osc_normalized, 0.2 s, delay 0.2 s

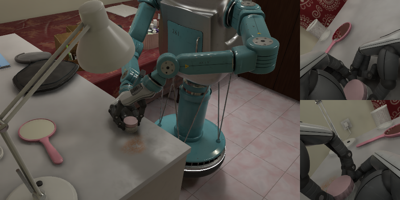R 650 182 16, 24 91 -34, 97 -26 0, 23, tips 15 20 124, 14 70 125, 6 45 63. L 648 186 37, -1 0 -100, -88 48 1, 38, tips 16 -21 124, 22 -74 125, 4 -74 125. Camera 1179 747 609, -62 -57 -54, -70 71 7

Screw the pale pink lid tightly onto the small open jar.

[0.000, 0.000, 0.000, 0.000, 0.000, 0.000, 0.84, 0.000, 0.000, 0.000, 0.000, 0.000, 0.000, 0.000, 0.000, 0.000, 0.004, 0.001, -0.005, 0.007, 0.000, -0.253, 0.52, 0.000, -0.040, -0.031, -0.003, 0.029, -0.019, 0.000, 0.012, -0.007]
